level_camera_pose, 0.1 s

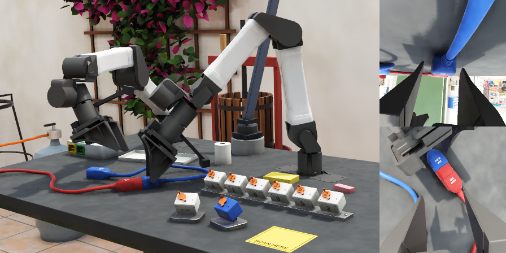R -190 343 1565, 40 85 -34, -22 -27 -94, 58. L -112 418 1538, -68 71 -21, 22 -8 -97, 54. Camera 445, -1 19 98, 100 5 0
R452586641540585466478473406058 L472604634432571479522492403054

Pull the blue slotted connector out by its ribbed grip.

R453586641540585467478474406058 L472604634432570479522492403046
